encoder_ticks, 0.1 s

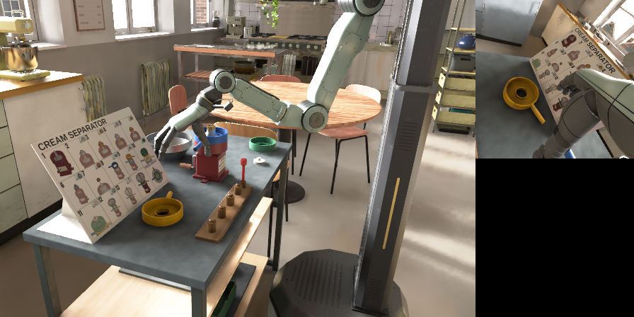R joints -33 14 105 4 -80 -5, 545 347 161, 3 3 -100, 77 63 4, 115, tips 20 -20 143, 27 133 145, 5 133 146, -16 134 141. Torso joints 666. Base. Camera 64 1337 599, 27 -88 -38, -95 -30 3
1669,2203,3243,2095,1143,1991,115,20,-20,143,27,133,145,5,133,146,-16,134,141,666,0,0,2048

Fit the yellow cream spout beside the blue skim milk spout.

1622,2228,3149,2066,1220,2031,115,20,-20,143,27,133,145,5,133,146,-16,134,141,666,0,0,2048
